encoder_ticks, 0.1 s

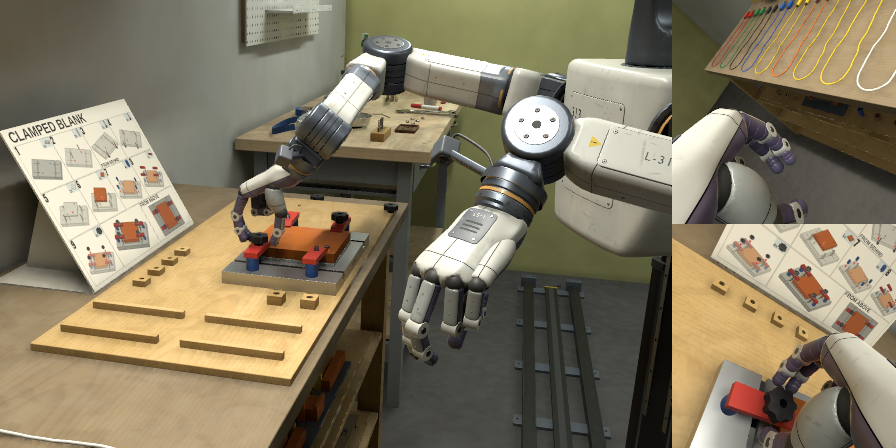R joints 102 37 -111 100 58 -82 104, 619 -204 85, 2 -2 -100, 82 -58 3, 40, tips 15 19 124, 24 74 126, 6 74 125, -10 41 64, -22 40 58. L joints 85 81 -76 120 58 -85 71, 505 414 166, 4 0 -100, -85 -53 -4, 32, tips 15 -23 124, 23 -70 126, 6 -70 125, -10 -40 66, -22 -39 59. Torso joints 667. Base. Camera 752 1081 494, -20 -94 -29, -98 20 3
3205,2464,784,3182,2710,1118,3230,40,15,19,124,24,74,126,6,74,125,-10,41,64,-22,40,58,3019,2965,1187,3416,2704,1083,2855,32,15,-23,124,23,-70,126,6,-70,125,-10,-40,66,-22,-39,59,667,0,0,2048

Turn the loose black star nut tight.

3212,2568,775,3231,2688,1355,2921,40,14,20,124,24,74,126,6,75,126,-10,41,65,-21,39,60,3018,2965,1185,3414,2702,1086,2855,32,15,-23,124,23,-70,126,6,-70,125,-10,-40,66,-21,-40,59,668,0,0,2048
